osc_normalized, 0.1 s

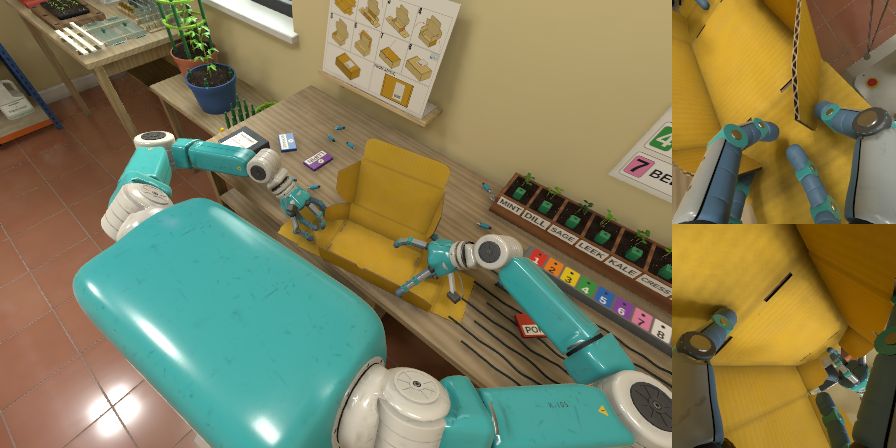R 402 -145 57, -7 69 -72, -9 71 70, 98, tips 0 -59 126, 100 0 105, 0 53 123, -93 0 110. L 369 113 23, 9 -70 -70, -99 -13 0, 77, tips 0 42 123, 15 0 123, 0 -49 126, -12 0 122. Base. Camera -51 -229 733, 51 34 -79, 59 -81 3

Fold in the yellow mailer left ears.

[0.000, 0.000, 0.000, 0.000, 0.000, 0.000, -0.77, 0.000, -0.049, -0.022, 0.000, 0.000, 0.000, 0.000, 0.000, 0.000, 0.000, 0.000, 0.000, 0.000, 0.000, 0.000, 0.000, 0.000, 0.000, 0.03, 0.000, 0.000, 0.000, 0.000, 0.000, 0.000, 0.000, 0.000, 0.000, 0.000, 0.000, 0.000, 0.000, 0.000, 0.000]
